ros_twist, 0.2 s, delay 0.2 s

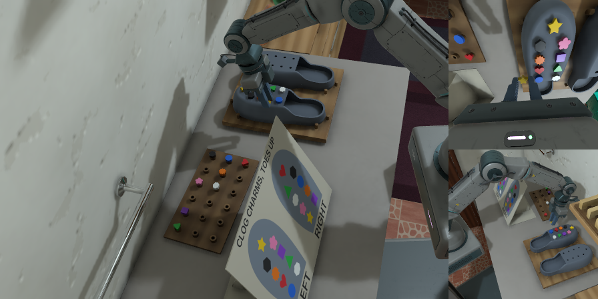R 548 -247 126, -28 10 -96, -31 -95 -1, 21. Base. Camera 564 864 1272, 7 -63 -77, -100 -1 -8

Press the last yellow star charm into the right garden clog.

twist: {linear: {x: -0.093, y: -0.212, z: 0.022}, angular: {x: 0.00, y: -0.01, z: 0.02}}
gripper: {position: 0.018}
cmd_vel: {linear: {x: 0.000, y: 0.000}, angular: {z: 0.00}}
